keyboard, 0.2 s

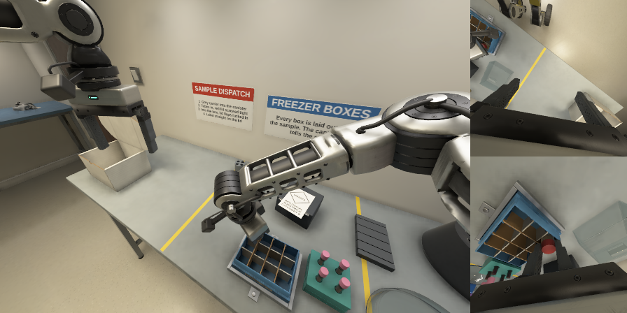R 55 412 254, 31 93 19, -51 0 86, 26. L -240 169 305, 0 100 0, -99 0 12, 110. Base. Camera 481, 0 55 84, 100 0 0

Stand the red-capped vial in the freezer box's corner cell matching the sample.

R> r3 z15
